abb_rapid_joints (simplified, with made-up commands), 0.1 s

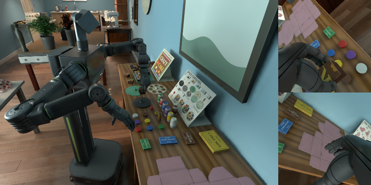R joints 126 104 -114 134 -108 72 -148, 393 -379 288, 0 0 -100, 100 0 0, 81, tips 13 -10 103, 18 89 104, 3 90 105, -11 90 102, -24 88 86. L joints 97 38 -97 117 89 -63 13, 425 44 245, -10 23 -97, -38 89 25, 34, tips 12 -16 104, 20 -62 105, 5 -63 105, -8 -36 47, -18 -35 43. Torso joints 774. Base. Camera 551 -905 806, -13 84 -53, 99 17 2
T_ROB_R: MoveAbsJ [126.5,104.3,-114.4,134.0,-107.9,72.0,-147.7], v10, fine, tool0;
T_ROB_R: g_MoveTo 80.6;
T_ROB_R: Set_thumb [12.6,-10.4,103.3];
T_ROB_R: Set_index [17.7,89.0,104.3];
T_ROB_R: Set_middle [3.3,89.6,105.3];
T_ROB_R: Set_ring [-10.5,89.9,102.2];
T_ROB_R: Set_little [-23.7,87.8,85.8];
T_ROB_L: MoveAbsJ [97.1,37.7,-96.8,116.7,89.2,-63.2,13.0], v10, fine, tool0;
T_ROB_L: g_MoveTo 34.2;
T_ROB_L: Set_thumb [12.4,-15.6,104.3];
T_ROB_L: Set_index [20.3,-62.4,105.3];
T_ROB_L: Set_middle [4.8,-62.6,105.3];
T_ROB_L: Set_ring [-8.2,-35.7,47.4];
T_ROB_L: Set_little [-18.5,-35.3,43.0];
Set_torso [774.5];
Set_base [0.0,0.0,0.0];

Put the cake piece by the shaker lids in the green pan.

T_ROB_R: MoveAbsJ [126.5,104.2,-114.4,134.0,-107.9,72.1,-147.6], v300, fine, tool0;
T_ROB_R: Set_thumb [12.5,-10.3,103.3];
T_ROB_L: MoveAbsJ [97.1,37.8,-96.8,116.7,89.2,-63.2,12.9], v300, fine, tool0;
T_ROB_L: g_MoveTo 19.5;
T_ROB_L: Set_thumb [13.3,-23.6,103.3];
T_ROB_L: Set_index [19.9,-58.0,104.6];
T_ROB_L: Set_middle [4.6,-59.2,104.6];
T_ROB_L: Set_ring [-8.2,-35.8,47.2];
T_ROB_L: Set_little [-18.2,-35.3,43.0];
Set_base [-11.6,56.7,0.0];
